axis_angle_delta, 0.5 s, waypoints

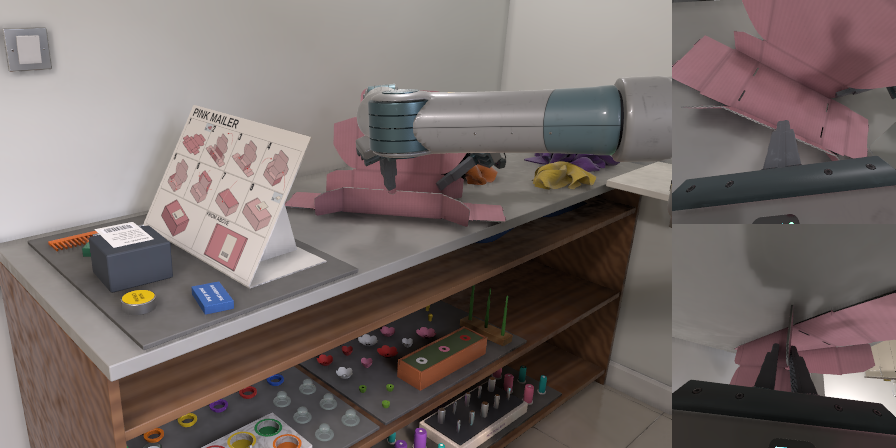R 725 -185 891, 36 77 -52, -89 45 5, 19. L 740 24 935, 22 -50 -84, -50 -80 34, 0. Base. Camera -78 1256 1381, 58 -73 -35, -78 -63 2

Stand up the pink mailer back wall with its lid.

right position: -0.4 -0.3 -0.4; rotation: -0.35 0.13 0.93 3.0; gripper: 0.0
left position: 12.7 6.0 -1.4; rotation: 0.21 -0.94 0.26 17.8
base: 0.0 0.0 0.0
